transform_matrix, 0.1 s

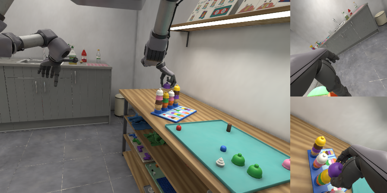R 556 -323 971, 0 0 -100, 0 -100 0, 42, tips 15 15 124, 23 72 126, 5 72 125, -12 41 60, -27 38 55. L 312 333 1008, 9 21 -97, -76 -61 -21, 96, tips 15 12 123, 26 -105 124, 5 -106 125, -16 -106 122, -40 -102 103. Base. Camera -623 -117 1211, 96 -5 -27, -3 -100 8
right matrix: 1.000 -0.005 0.002 0.556 -0.005 -1.000 0.000 -0.323 0.002 0.000 -1.000 0.971; gripper: 0.042; thumb: 0.015 0.015 0.124; index: 0.023 0.072 0.126; middle: 0.005 0.072 0.125; ring: -0.012 0.041 0.060; little: -0.027 0.038 0.055
left matrix: 0.642 -0.762 0.090 0.312 -0.759 -0.614 0.215 0.333 -0.108 -0.206 -0.973 1.008; gripper: 0.096; thumb: 0.015 0.012 0.123; index: 0.026 -0.105 0.124; middle: 0.005 -0.106 0.125; ring: -0.016 -0.106 0.122; little: -0.040 -0.102 0.103
base: 0.000 0.000 0.000

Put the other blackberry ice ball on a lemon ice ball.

right matrix: 1.000 -0.005 0.004 0.556 -0.005 -1.000 0.000 -0.324 0.004 0.000 -1.000 0.952; gripper: 0.027; thumb: 0.016 0.021 0.124; index: 0.023 0.069 0.125; middle: 0.005 0.069 0.125; ring: -0.011 0.041 0.061
